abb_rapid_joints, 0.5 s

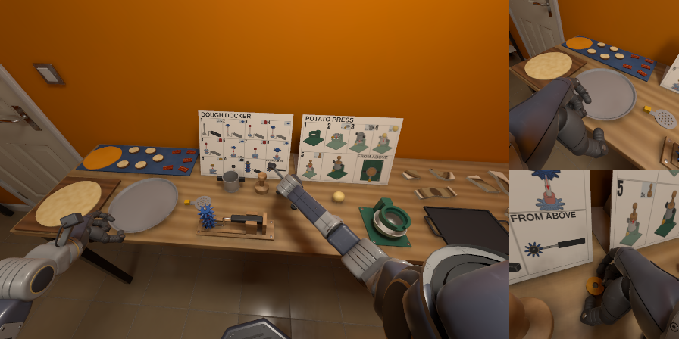R joints 34 36 -61 63 -6 -58 98, 631 -268 -3, 33 20 -92, 51 -86 0, 26, tips 16 18 106, 16 76 108, 6 43 74, -10 40 66, -21 39 60. L joints 104 51 -100 116 41 -48 64, 465 314 170, 37 -49 -79, -81 -59 -1, 29, tips 16 -16 107, 16 -77 107, 6 -44 74, -10 -40 66, -22 -39 60. Torso joints 691. Base. Head -12 46. Camera 111 -16 694, 68 -15 -72, -21 -98 0
T_ROB_R: MoveAbsJ [34.3,35.7,-61.2,62.8,-6.1,-58.4,97.5], vmax, fine, tool0;
T_ROB_R: g_MoveTo 26.2;
T_ROB_R: Set_thumb [16.1,18.1,106.5];
T_ROB_R: Set_index [16.2,75.5,107.6];
T_ROB_R: Set_middle [6.1,43.0,74.1];
T_ROB_R: Set_ring [-9.8,39.8,65.8];
T_ROB_R: Set_little [-21.4,38.9,59.5];
T_ROB_L: MoveAbsJ [104.0,51.3,-99.7,115.7,41.5,-48.2,63.9], vmax, fine, tool0;
T_ROB_L: g_MoveTo 29.4;
T_ROB_L: Set_thumb [16.1,-16.1,107.0];
T_ROB_L: Set_index [16.1,-77.5,107.4];
T_ROB_L: Set_middle [6.2,-43.6,73.9];
T_ROB_L: Set_ring [-9.7,-40.1,66.0];
T_ROB_L: Set_little [-21.6,-39.0,59.5];
Set_torso [690.9];
Set_base [0.0,0.0,0.0];
Set_head [-12.2,45.7];

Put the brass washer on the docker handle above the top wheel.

T_ROB_R: MoveAbsJ [34.4,35.7,-61.1,63.3,-6.0,-58.9,97.2], vmax, fine, tool0;
T_ROB_R: g_MoveTo 13.0;
T_ROB_R: Set_thumb [17.2,27.1,105.2];
T_ROB_R: Set_index [17.4,67.6,106.4];
T_ROB_R: Set_middle [6.1,43.0,71.1];
T_ROB_R: Set_ring [-9.8,39.8,62.8];
T_ROB_R: Set_little [-20.5,39.4,56.0];
T_ROB_L: g_MoveTo 29.3;
T_ROB_L: Set_thumb [16.0,-16.2,107.1];
T_ROB_L: Set_index [16.1,-77.3,107.4];
T_ROB_L: Set_middle [6.3,-43.9,73.1];
T_ROB_L: Set_ring [-9.8,-40.0,66.0];
T_ROB_L: Set_little [-21.2,-39.4,59.4];
Set_base [0.0,-0.2,0.0];
